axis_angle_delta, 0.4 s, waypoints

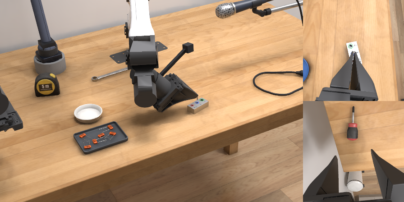R 400 -297 113, -8 -3 -100, 1 100 -3, 75. L 449 261 49, 13 66 -74, 98 -20 -1, 3. Camera 1432 -433 819, -73 41 -55, 51 86 -3

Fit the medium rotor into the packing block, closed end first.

right position: 0.0 0.0 0.0
left position: 0.0 0.0 -0.6; rotation: 0.60 0.80 -0.01 0.2; gripper: 0.0
